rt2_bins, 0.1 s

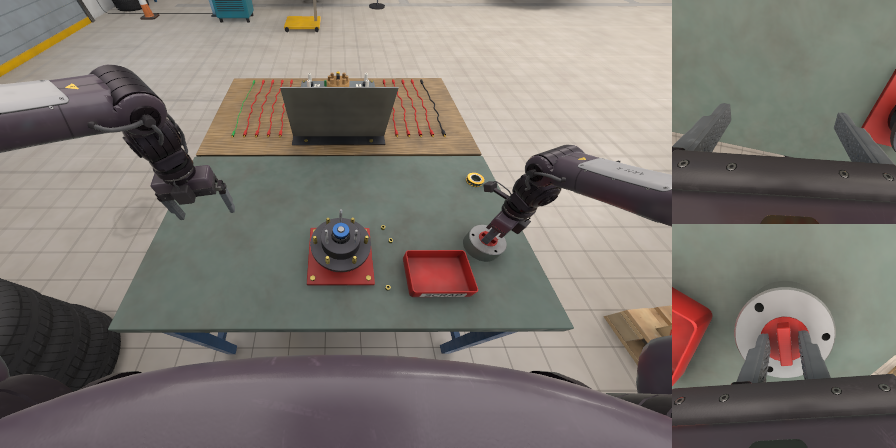R 514 -471 62, -1 0 -100, 64 -76 0, 30. L 494 320 216, 0 0 -100, 18 -98 0, 110. Base. Head 0 55. Camera 129 -1 685, 57 0 -82, 0 -100 0

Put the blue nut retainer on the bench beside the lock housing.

0 128 129 137 128 128 126 121 128 128 128 128 128 128 0 128 128 128 128 128
